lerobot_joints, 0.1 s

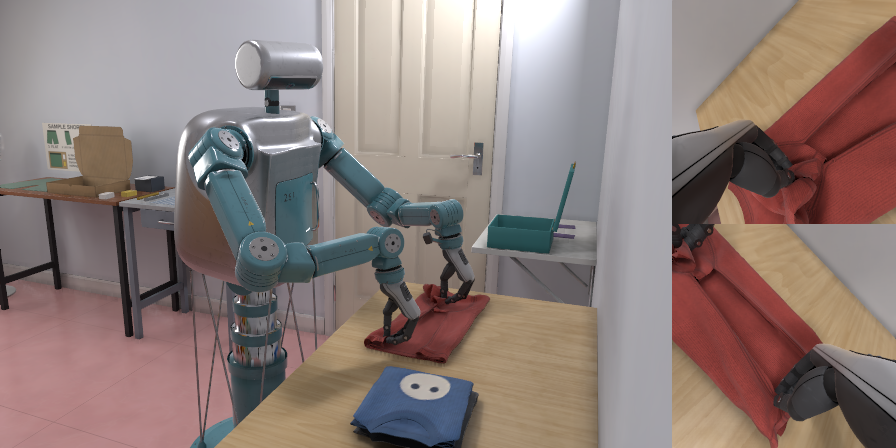R joints 51 32 -61 99 42 -88 55, 454 -149 26, -43 0 -90, 90 0 -43, 0, tips 12 44 122, 17 56 125, 3 54 123. L joints 50 14 -46 80 31 -92 40, 518 111 35, -42 0 -91, -91 0 42, 0, tips 13 -44 122, 17 -55 124, 4 -53 124. Torso joints 290. Base. Camera 851 -1298 580, -41 88 -24, 91 42 0
{"right_j1.pos": 51.3, "right_j2.pos": 31.9, "right_j3.pos": -61.4, "right_j4.pos": 98.7, "right_j5.pos": 42.4, "right_j6.pos": -88.3, "right_j7.pos": 54.8, "right_grip.pos": 0, "right_thumb_x.pos": 12.5, "right_thumb_y.pos": 43.9, "right_thumb_z.pos": 122.3, "right_index_x.pos": 16.9, "right_index_y.pos": 55.5, "right_index_z.pos": 124.7, "right_middle_x.pos": 3.3, "right_middle_y.pos": 53.6, "right_middle_z.pos": 123.2, "left_j1.pos": 50.3, "left_j2.pos": 14.2, "left_j3.pos": -46.1, "left_j4.pos": 79.7, "left_j5.pos": 30.6, "left_j6.pos": -92.5, "left_j7.pos": 39.9, "left_grip.pos": 0, "left_thumb_x.pos": 12.9, "left_thumb_y.pos": -43.7, "left_thumb_z.pos": 122.3, "left_index_x.pos": 17.5, "left_index_y.pos": -55.4, "left_index_z.pos": 124.4, "left_middle_x.pos": 4.0, "left_middle_y.pos": -52.9, "left_middle_z.pos": 123.6, "t1.pos": 290.1, "forward.pos": 0.0, "left.pos": 0.0, "turn_left.pos": 0.0}

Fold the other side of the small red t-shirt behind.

{"right_j1.pos": 51.7, "right_j2.pos": 31.6, "right_j3.pos": -61.2, "right_j4.pos": 97.6, "right_j5.pos": 42.6, "right_j6.pos": -87.8, "right_j7.pos": 54.0, "right_grip.pos": 0, "right_thumb_x.pos": 18.3, "right_thumb_y.pos": 67.7, "right_thumb_z.pos": 110.4, "right_index_x.pos": 19.3, "right_index_y.pos": 37.2, "right_index_z.pos": 116.6, "right_middle_x.pos": 4.1, "right_middle_y.pos": 48.4, "right_middle_z.pos": 120.9, "left_j1.pos": 50.6, "left_j2.pos": 14.1, "left_j3.pos": -46.1, "left_j4.pos": 79.2, "left_j5.pos": 30.7, "left_j6.pos": -92.3, "left_j7.pos": 39.6, "left_grip.pos": 0, "left_thumb_x.pos": 18.1, "left_thumb_y.pos": -66.4, "left_thumb_z.pos": 110.7, "left_index_x.pos": 19.5, "left_index_y.pos": -38.0, "left_index_z.pos": 116.6, "left_middle_x.pos": 4.7, "left_middle_y.pos": -46.6, "left_middle_z.pos": 120.3, "t1.pos": 290.0, "forward.pos": 0.2, "left.pos": 0.0, "turn_left.pos": 0.0}
